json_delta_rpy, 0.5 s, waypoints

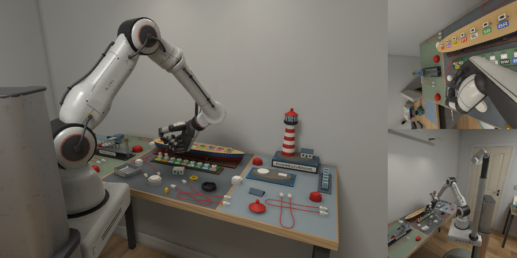R 534 -126 154, -10 98 -19, 66 -8 -75, 3, tips 25 48 154, 25 85 156, 9 62 105, -14 57 94, -30 56 85. Base. Camera -574 -410 534, 95 11 -29, 11 -99 -2

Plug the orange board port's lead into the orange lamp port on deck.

{"arm": {"position": {"x": -10.9, "y": -1.6, "z": -8.2}, "rotation": {"roll": -17.3, "pitch": -16.0, "yaw": 33.5}, "grip": 0.03, "thumb": {"thumb_x": -0.6, "thumb_y": 0.0, "thumb_z": -0.1}, "index": {"index_x": -0.3, "index_y": 0.3, "index_z": 0.1}, "middle": {"middle_x": -0.6, "middle_y": 0.6, "middle_z": -0.7}, "ring": {"ring_x": 0.0, "ring_y": 0.0, "ring_z": -0.5}, "little": {"little_x": 0.6, "little_y": 0.4, "little_z": -0.3}}, "base": {"forward": -0.2, "left": -0.5, "turn_left": 0.0}}
